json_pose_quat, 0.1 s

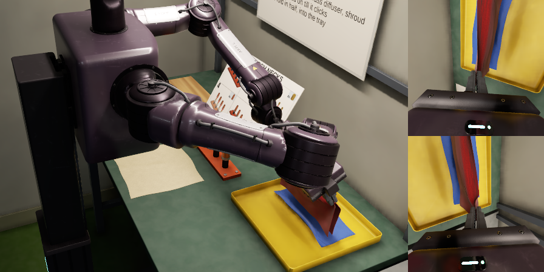R 567 -246 159, 50 1 -86, 86 1 50, 2. L 565 -44 158, 50 1 -87, -87 -1 -50, 2. Base. Camera -170 -958 970, 37 75 -54, 91 -42 3
{"right": {"position": [0.567, -0.246, 0.159], "rotation": [0.182, 0.680, 0.686, 0.185], "gripper": 0.002}, "left": {"position": [0.565, -0.044, 0.158], "rotation": [0.184, -0.686, 0.680, -0.181], "gripper": 0.002}, "base": [0.000, 0.000, 0.000]}

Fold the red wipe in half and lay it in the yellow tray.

{"right": {"position": [0.567, -0.246, 0.157], "rotation": [0.183, 0.680, 0.685, 0.185], "gripper": 0.003}, "left": {"position": [0.565, -0.044, 0.156]}}
